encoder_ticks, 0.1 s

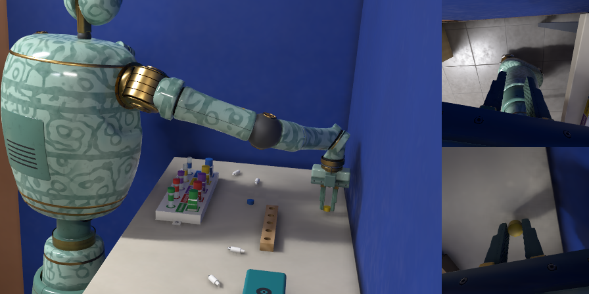R joints 64 58 -65 51 106 -93 -6, 494 -565 30, 0 0 -100, 41 -91 0, 21. L joints 97 53 -94 121 123 -107 -66, 401 221 176, 0 1 -100, 22 -98 -1, 28. Torso joints 374. Base. Camera -1013 -1267 731, 77 56 -31, 61 -79 5
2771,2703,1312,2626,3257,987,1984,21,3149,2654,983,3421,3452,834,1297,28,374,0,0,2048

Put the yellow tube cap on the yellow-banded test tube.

2768,2776,1304,2829,3285,942,2137,0,3149,2654,984,3421,3452,835,1297,28,374,0,0,2048
